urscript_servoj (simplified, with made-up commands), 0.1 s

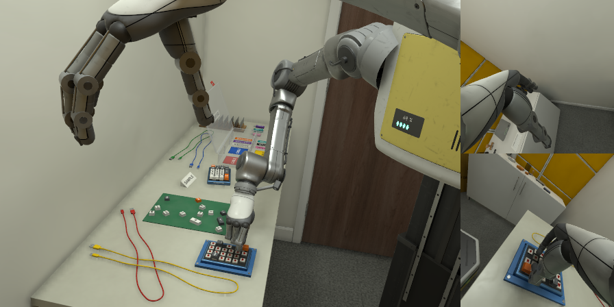R joints -21 70 -46 116 4 -7 29, 294 -341 41, 7 9 -99, 71 70 11, 10, tips 17 32 122, 18 69 124, 7 47 75, -11 44 67. L joints 90 42 -59 106 64 -97 78, 675 35 576, 0 0 -100, -100 0 0, 104, tips 9 10 133, 25 -112 135, 6 -113 135, -11 -113 131. Torso joints 883. Base. Camera 784 388 697, -47 -79 -39, -87 48 7
right: servoj([-0.3658, 1.2201, -0.8066, 2.0313, 0.0775, -0.1136, 0.4976])
right: rq_move(231)
right: set_thumb([0.017, 0.032, 0.122])
right: set_index([0.018, 0.069, 0.124])
right: set_middle([0.007, 0.047, 0.075])
right: set_ring([-0.011, 0.044, 0.067])
left: servoj([1.5666, 0.7284, -1.0268, 1.8566, 1.1168, -1.6946, 1.3675])
left: rq_move(0)
left: set_thumb([0.009, 0.010, 0.133])
left: set_index([0.025, -0.112, 0.135])
left: set_middle([0.006, -0.113, 0.135])
left: set_ring([-0.011, -0.113, 0.131])
set_torso([0.883])
set_base([0.000, 0.000, 0.0000])

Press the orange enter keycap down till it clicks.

right: servoj([-0.3857, 1.1797, -0.7793, 2.0000, 0.0570, -0.0918, 0.4796])
right: rq_move(230)
right: set_thumb([0.016, 0.031, 0.123])
right: set_index([0.018, 0.070, 0.124])
right: set_middle([0.007, 0.047, 0.079])
right: set_ring([-0.011, 0.044, 0.070])
left: servoj([1.5664, 0.7262, -1.0287, 1.8506, 1.1147, -1.6917, 1.3640])
set_base([0.000, 0.000, -0.0001])
